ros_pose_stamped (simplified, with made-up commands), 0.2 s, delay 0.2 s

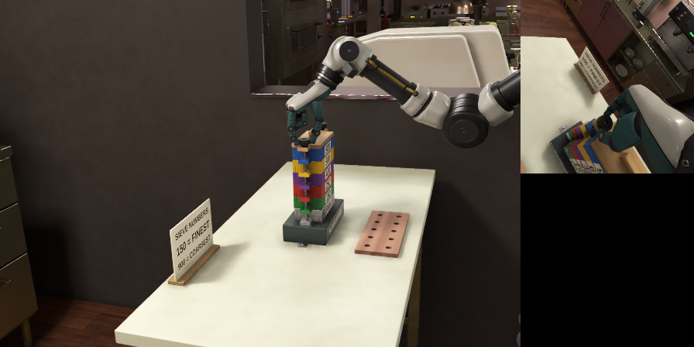R 592 -354 1022, 0 0 -100, 96 28 0, 12, tips 14 28 124, 15 66 125, 6 45 63, -10 42 56, -22 42 51. Base. Camera 515 997 1375, 13 -94 -31, -99 -12 -5
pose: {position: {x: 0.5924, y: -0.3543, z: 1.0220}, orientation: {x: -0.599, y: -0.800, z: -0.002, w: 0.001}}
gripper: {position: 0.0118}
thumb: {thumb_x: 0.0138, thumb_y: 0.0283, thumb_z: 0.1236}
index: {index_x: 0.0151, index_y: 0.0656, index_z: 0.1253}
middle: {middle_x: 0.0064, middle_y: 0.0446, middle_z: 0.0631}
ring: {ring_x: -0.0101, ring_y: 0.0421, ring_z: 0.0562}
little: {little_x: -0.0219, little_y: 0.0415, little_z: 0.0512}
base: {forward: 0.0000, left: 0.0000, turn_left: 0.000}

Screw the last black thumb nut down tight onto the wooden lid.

pose: {position: {x: 0.5918, y: -0.3546, z: 1.0221}, orientation: {x: -0.789, y: -0.614, z: 0.002, w: 0.001}}
gripper: {position: 0.0000}
thumb: {thumb_x: 0.0175, thumb_y: 0.0500, thumb_z: 0.1166}
index: {index_x: 0.0190, index_y: 0.0416, index_z: 0.1166}
middle: {middle_x: 0.0064, middle_y: 0.0447, middle_z: 0.0630}
ring: {ring_x: -0.0101, ring_y: 0.0426, ring_z: 0.0557}
little: {little_x: -0.0213, little_y: 0.0415, little_z: 0.0515}
base: {forward: -0.0001, left: 0.0000, turn_left: 0.000}
